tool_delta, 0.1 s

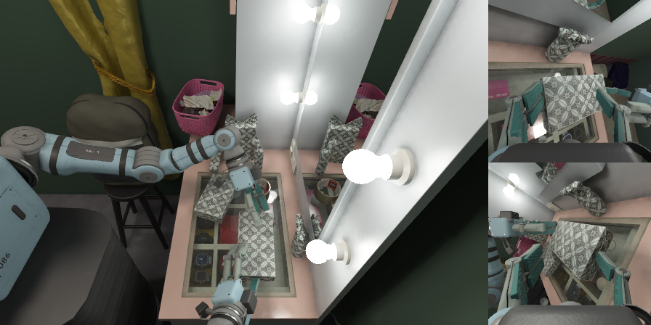R 31 685 281, 28 43 86, 41 76 -51, 90. L 66 678 423, 40 71 -58, -17 -56 -81, 90. Camera 1559, 2 74 67, 100 -3 0

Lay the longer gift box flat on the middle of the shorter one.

R483465521511496498499 L482478463501502496499
